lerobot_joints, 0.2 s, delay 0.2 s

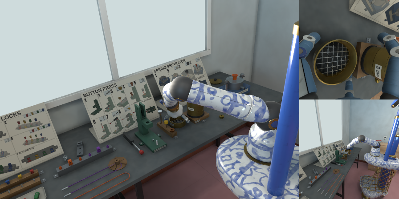R joints -46 66 -51 101 23 14 113, 627 -53 46, 41 -52 -75, -44 -83 34, 131, tips 0 -74 146, 63 36 147, -64 36 147. Torso joints 531. Base. Camera -285 768 828, 72 -50 -47, -61 -78 -11
{"j1.pos": -46.1, "j2.pos": 65.6, "j3.pos": -51.3, "j4.pos": 100.7, "j5.pos": 23.2, "j6.pos": 13.8, "j7.pos": 113.4, "grip.pos": 92, "thumb_x.pos": 0.0, "thumb_y.pos": -73.6, "thumb_z.pos": 146.3, "index_x.pos": 63.2, "index_y.pos": 36.4, "index_z.pos": 146.8, "middle_x.pos": -63.6, "middle_y.pos": 36.4, "middle_z.pos": 146.5, "t1.pos": 530.7, "forward.pos": 0.0, "left.pos": 0.0, "turn_left.pos": 0.0}

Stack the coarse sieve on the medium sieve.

{"j1.pos": -46.2, "j2.pos": 65.8, "j3.pos": -51.5, "j4.pos": 100.4, "j5.pos": 23.3, "j6.pos": 14.1, "j7.pos": 113.6, "grip.pos": 75, "thumb_x.pos": 0.0, "thumb_y.pos": -61.9, "thumb_z.pos": 147.3, "index_x.pos": 51.9, "index_y.pos": 29.7, "index_z.pos": 147.8, "middle_x.pos": -52.0, "middle_y.pos": 29.7, "middle_z.pos": 147.5, "t1.pos": 530.7, "forward.pos": 0.0, "left.pos": 0.0, "turn_left.pos": 0.0}
